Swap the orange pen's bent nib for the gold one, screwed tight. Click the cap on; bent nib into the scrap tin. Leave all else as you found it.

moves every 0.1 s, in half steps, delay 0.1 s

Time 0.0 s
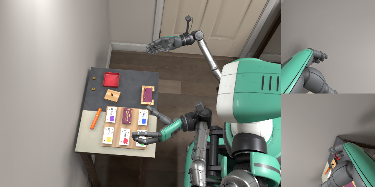C559 R532776480439484422425544550096t515488623i521606624m504606625r487607622l472604602e627821452 L511734363410509543543500590096t515512623i521394624m504394625r487393622l472396602e551713287

hold
R502492500e506492503 L502492500
R502476500500500502500e517474508 L504476499500500502500e506480499
R504456499e524452511 L506456499e510468497
R504444499e524440513 L508444497e509466495
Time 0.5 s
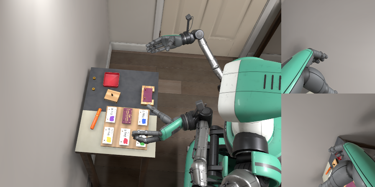C559 R532769480440483422424542550096t515488623i521606624m504606625r487607622l472604602e629816453 L511728363410508543543501590096t515512623i521394624m504394625r487393622l472396602e552710287

R504442499e522438513 L506442497e507468493
R500450500e519442509 L500450500500500500500e505470495
R498458500e517444506 L498456500e506468497
R498462500e514446502 L498460502e508468497
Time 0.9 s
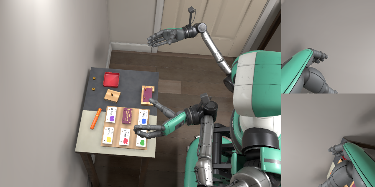C559 R532758480440483422424543549096t515488623i521606624m504606625r487607622l472604602e633804456 L512717363410508542543501590096t515512623i521394624m504394625r487393622l472396602e554703285

R500462500e514446502 L498462500e506470497
R500464500e517446504 L498464500e504474497
R498472500500500498500e518448502 L496474501500500498500e502478498
R498490500e516460500 Le498492498
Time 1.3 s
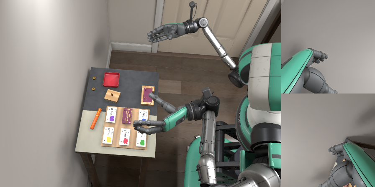C559 R532752480440483422424543549096t515488623i521606624m504606625r487607622l472604602e636792456 L511711363410508542543501591096t515512623i521394624m504394625r487393622l472396602e555697285

Re512482500 L496500501
hold
R498500500
hold
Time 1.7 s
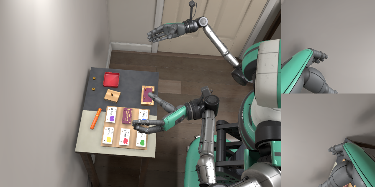C559 R532753480439484422425544549096t515488623i521606624m504606625r487607622l472604602e638790456 L510711363410509542542501591096t515512623i521394624m504394625r487393622l472396602e554697285

hold
R502496500 L502498500
L500504502501502496500
L497514506507504489500
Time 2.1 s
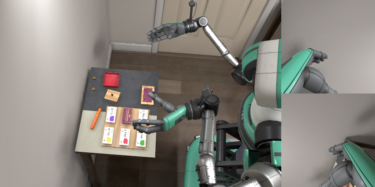C559 R532752480439484422425543549096t515488623i521606624m504606625r487607622l472604602e638790456 L511712363410511543543499590096t515512623i521394624m504394625r487393622l472396602e554698285

L493524511510506485500
L492538513513508478500e499510494
L494548517519510473500e499514492
L497556523526510466500e499514490
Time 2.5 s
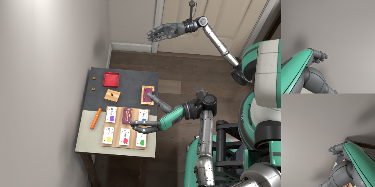C559 R532752480440484422425543549096t515488623i521606624m504606625r487607622l472604602e638790456 L509719366415518549547484587096t515512623i521394624m504394625r487393622l472396602e554700284

L502566528533510457500e498518488
L509572533538510450500e498524488
L517576536543508446500e498526488
L528574541550506439500e502526482
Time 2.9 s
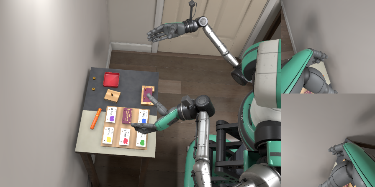C559 R532752480439484422425543549096t515488623i521606624m504606625r487607622l472604602e638790456 L511735374427530561540447575096t515512623i521394624m504394625r487393622l472396602e553705282

L540570545557502432500e502532486
L551562552562496425500e502534484
L560546556568490418500e504532483
L565526560573484411500e506532483
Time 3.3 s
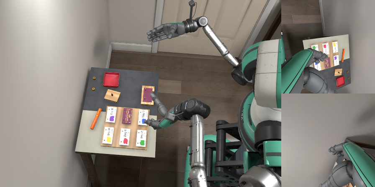C559 R532752480440484422425543549096t515488623i521606624m504606625r487607622l472604602e638790456 L522748385442534574499409541096t515512623i521394624m504394625r487393622l472396602e553712279

L565502562576476407500e507534479
L557476561579468400500e509534479
L544452555580464394500e513536476
L525428547580458390500e513538478
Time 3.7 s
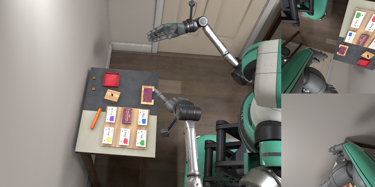C559 R532752480440484422425543549096t515488623i521606624m504606625r487607622l472604602e638790457 L534744397448529580433428483096t515512623i521394624m504394625r487393622l472396602e555718275

L499408534579454386500e515538478
L470398520579452386500e515538478
L445396508580454392500e514536482
L430408503578458407500e507538493
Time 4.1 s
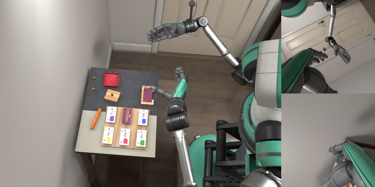C559 R532753480439484422425544549096t515488623i521606624m504606625r487607622l472604602e638790457 L529724402444529578423517439096t515512623i521394624m504394625r487393622l472396602e558725271

L417426499570456424500e501538504
L406458489560452433500e497542510
L394492476548446435500e497542510
L388530463536442435500e497542510
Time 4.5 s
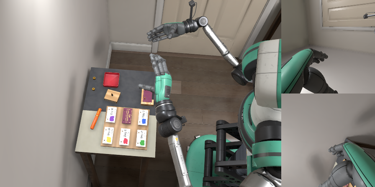C559 R532752480439484422425543549096t515488623i521606624m504606625r487607622l472604602e638790456 L506715398431531566478578441096t515512623i521394624m504394625r487393622l472396602e558732272

L397562455523442432500e499540510
L412590449513444432500e499538510
L434612446501448431500e501534510
L457628447493454432500e503534510
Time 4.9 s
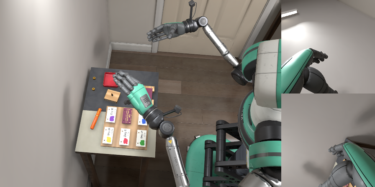C559 R532752480439484422425543549096t515488623i521606624m504606625r487607622l472604602e638790457 L489737386433561542540577451096t515512623i521394624m504394625r487393622l472396602e558740274

L481632450487462433500e503530510
L504630453483468436500e503526508
L520624455480472440500e503526508
L528612456478478444500e505522505
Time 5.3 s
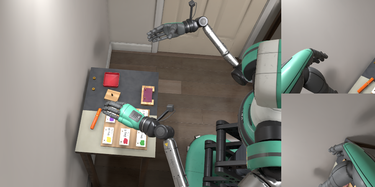C559 R532752480439484422425543549096t515488623i521606624m504606625r487607622l472604602e638790456 L490762377457587524576549457096t515512623i521394624m504394625r487393622l472396602e559746275

L534602453479482448500e506520503
L534586451480486456500e508518499
L532572453481488462500e508514497
L529558458484490470500e508512499
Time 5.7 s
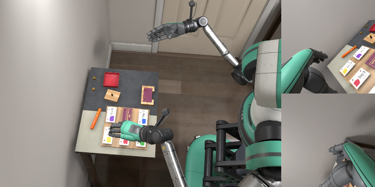C559 R532752480439484422425543549096t515488623i521606624m504606625r487607622l472604602e638790457 L499783365490599506592512462096t515512623i521394624m504394625r487393622l472396602e561750275

L524542467487492476500e506508499
L517528477490496483500e504506499
L509516489495498491500
L503506495
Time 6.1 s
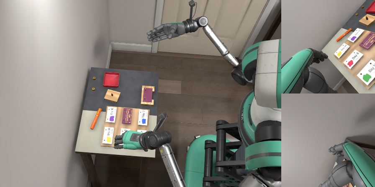C559 R532752480440484422425543549096t515488623i521606624m504606625r487607622l472604602e638790456 L503789361500600500594500465096t515512623i521394624m504394625r487393622l472396602e562751275

hold
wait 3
B501499500
B505494501
B513486503
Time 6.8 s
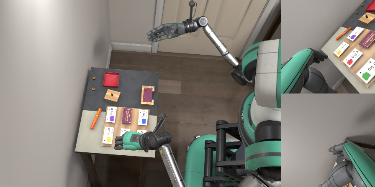C559 R532752480440484422425543549096t515488623i521606624m504606625r487607622l472604602e637790457 L503789361500600500594500465096t515512623i521394624m504394625r487393622l472396602e561751275

B521476505
B529467507
B534461508
B537458508
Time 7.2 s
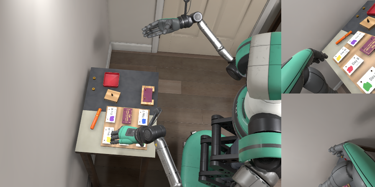C559 R523752490441484421424543548096t515488623i521606624m504606625r487607622l472604602e627790471 L495789371500600500594500466096t515512623i521394624m504394625r487393622l472396602e554751288

B537458508
B536460508
B532464508
B526471506
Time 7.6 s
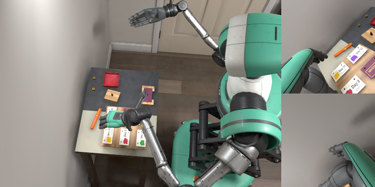C559 R507752508443483420423543546096t515488623i521606624m504606625r487607622l472604602e612790490 L483789387500600500595500468096t515512623i521394624m504394625r487393622l472396602e544751305

B518479504
B510489502
hold
hold
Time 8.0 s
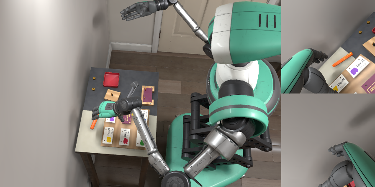C559 R500753515444483419422544545096t515488623i521606624m504606625r487607622l472604602e607790496 L477789395500600500595500469096t515512623i521394624m504394625r487393622l472396602e540751311

hold
hold
hold
hold
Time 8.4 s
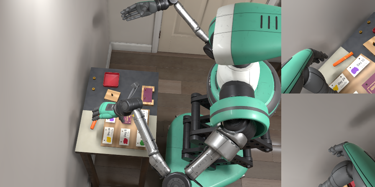C559 R500752514444484419422543546096t515488623i521606624m504606625r487607622l472604602e607790496 L477789394500600500595500469096t515512623i521394624m504394625r487393622l472396602e540751311

hold
hold
hold
Li501500500r500511501l500502501
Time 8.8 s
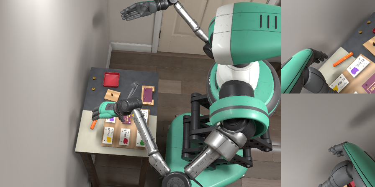C559 R500752514444484419422543546096t515488623i521606624m504606625r487607622l472604602e607790496 L477789394500600500595500469096t515512623i521394624m504394625r487393622l472396602e540751311

Li502500500m501500500r500542494l502524507
Li502500500m502500500r502564467l506554496
Lr503552448l507562468
Ll504538454
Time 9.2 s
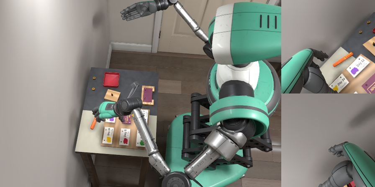C559 R500752514444484419422543546096t515488623i521606624m504606625r487607622l472604602e607790496 L477789394500600500595500469096t515512623i523394624m506394625r490460581l478458587e540751311

Li501500500l502512463
Ll500499483
Lr500499495
Rm500498500
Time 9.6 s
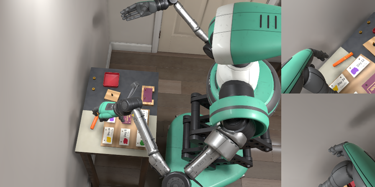C559 R500752514444484419422543546096t515488623i521606624m504606625r487607622l472604602e607790496 L477789394500600500595500469096t515512623i524395624m506394625r490461570l478461561e540751311

Ri498500500m500481499r500489501l500498501
Ri496500500m500456485r500458494l502476507
Ri495500500m502444462r502436467l506446496
Rm502458456r503448447l507438468
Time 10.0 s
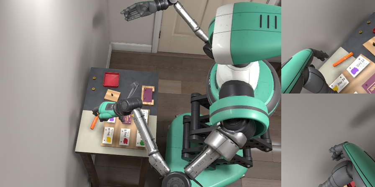C559 R500752514444484419422543545076t515488623i517605624m505553600r488551604l476564606e607790496 L477789394500600500595500469096t515512623i524395624m506394625r490460567l478461560e540751311

Ri498500500m502482468r502476456l504462454
Rm501496486l502488462
Rm500499494l500500484
Ri500499500m500500496r500501495l501500494 Li500502501
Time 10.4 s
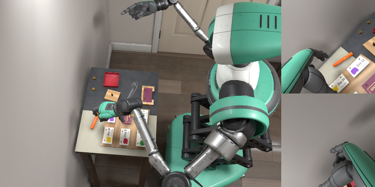C559 R500752514444484419422543546072t515488623i516605624m506544578r490540570l479539562e607790496 L477789394500600500595500469096t515512623i524395624m506394625r490460567l478461560e540751311

R499500496502500500500t500506501i500494501m500500497 L500500500t500494501i500509501m500506500
R499504490506498497500t500511501i500489501 L498502500t500489501i500515501m500512500
R495508478511494494500t500512501i499485501r500500499 L494504501t500489501m500512500
R493514465517492492500t500513500i500486500 L490506503t500487500i500510499m500512500
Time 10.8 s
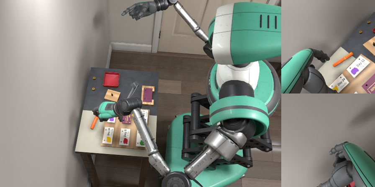C559 R500753512445488418422543546056t515498624i515594625m506544575r490540566l479539559e608790497 L477789394500600500595500469081t515502624i524409626m506404625r490460567l478461560e540751311

R490518453525490489500t500513500i500487500 L486508504t500487500i500511500m500512500
R488520443528488486500t500513500i500488500 L484510502t500487500i500512500m500512500
R486522439530488486500t500513500i500487500 L484510502t500487500i500513500m500512500
R487524437532486486500t500512500i500488500 L484510504t500489500i500505500m500512500
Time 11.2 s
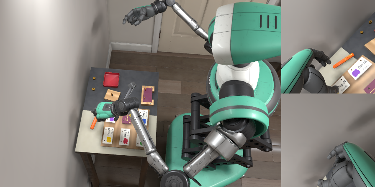C559 R498758501451509413422541548032t515513624i515577625m506544575r490540566l479539559e608787501 L474791395500600500595500469052t515487624i524422625m506419625r490460567l478461560e539752313

R487524437532486486500t500510500i500495500 L484510504t500492500i500505500m500505500
R486522439532486484500t500499500i499500500 L482512504t500498500m500505500
R485522437532488484500t500505499i500491498m500500499r500500499 L482512504t500502500i500501500m501500500
R485524437532488486500t500501500i500498500m500500499 L482510504t500494499i499504499m500505499r500500499l501500499
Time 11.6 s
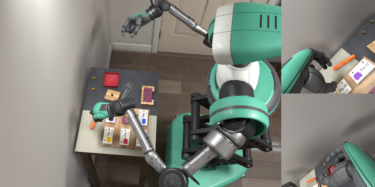C559 R495765486464537415422538550020t515521624i515568625m506544574r490540566l479539559e605783508 L470794396500600500595500469041t515482624i524426625m506426625r490460567l478461560e538753315

R485524435530486486500t500504500m500499500 L482510502t500498500i500501500m500501500
R487524435530486486500t500509499i501493499m500500499r500500499 L484510502t500493499i500504500m500504499
R487524437530486486500t501519495i502481495m500500497r500500497l500500498 L484512504t500501500i500499500m500499500
R485524437532486486500t500503500i500497500m500501500r500500501l500501500 L484510504i500499500
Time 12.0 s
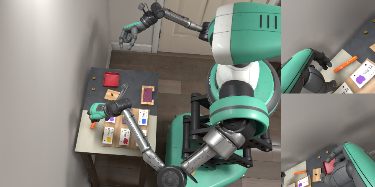C559 R492771473477559422421535550001t516534622i517557622m506543572r490540564l479539558e597779514 L466797397500600500595500469033t515477624i524429625m506428625r490460566l479461559e537754317

R485524437532488484500t500493502i499509502m500500502r500500501l500500501 L482510504
R485524435532488484500t499489503m500500502 L482510504
R485524435532486486500m500500501 L484512504
R485524435532486486500 L484512502
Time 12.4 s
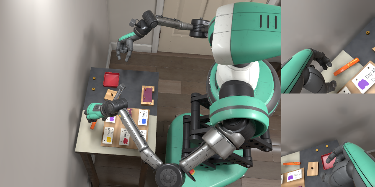C559 R489777460491577437420532551017t515524625i515569625m506544574r490540566l479539560e582775513 L463799397500600500595500469036t515479624i524428625m506427625r490460566l479461559e536755320

R487526433530486486500 L484510504
R487526433530486486500 L484510504
R487524437530488486500 L484510504
R487520445527490488500 L486510502
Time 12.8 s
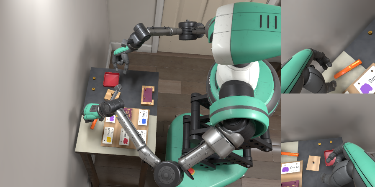C559 R487782449504588453419530550018t515524625i515570625m506544574r490540566l479539560e566772505 L460801398500600500595500469036t515479624i524428625m506427625r490460566l479461559e535756322

R490516459519492491500 L490506501
R494512473513494494500 L494502501
R498506484 L496500501
hold
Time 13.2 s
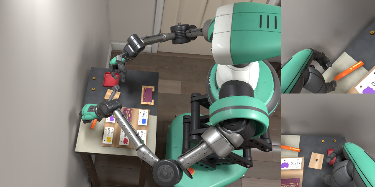C559 R486785443510592463418529550018t515524625i515570625m506544574r490540566l479539560e560771500 L458802398500600500595500469036t515479624i524428625m506427625r490460566l479461559e534756323

R502500498500500500500
hold
hold
R500498500 L500504502
L501508506t501491499i500504499m500503499r500500499l500500499
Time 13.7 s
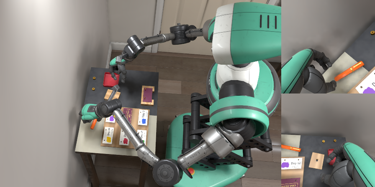C559 R486785442510592463418529550018t515524625i515570625m506544574r490540566l479539560e559771500 L458803399500600500595500469036t515479624i524428625m506427625r490460566l479461559e534756324

L502518514t500498500i500502500m500502500r500500501l500500501
L503528520t500494499i500503500m500503500r499500500l499500500
L503534524t501485496i499508499m500508498r500499498l500500498
L501534524500498500500t500499500i500501500m500501500r500499500l501500500e496510519
